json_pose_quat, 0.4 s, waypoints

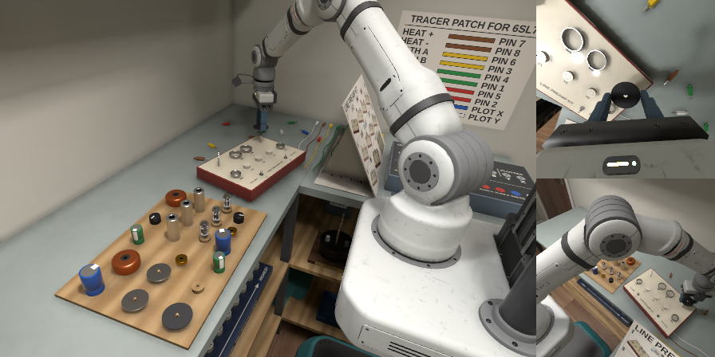R 561 -414 117, 0 1 -100, 58 -82 -1, 53. Base. Camera 173 557 537, 29 -80 -52, -93 -37 6
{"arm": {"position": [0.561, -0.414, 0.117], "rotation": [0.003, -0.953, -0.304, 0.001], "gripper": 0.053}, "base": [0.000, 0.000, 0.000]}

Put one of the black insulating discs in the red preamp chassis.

{"arm": {"position": [0.560, -0.414, 0.109], "rotation": [0.004, -0.952, -0.306, 0.001], "gripper": 0.043}}
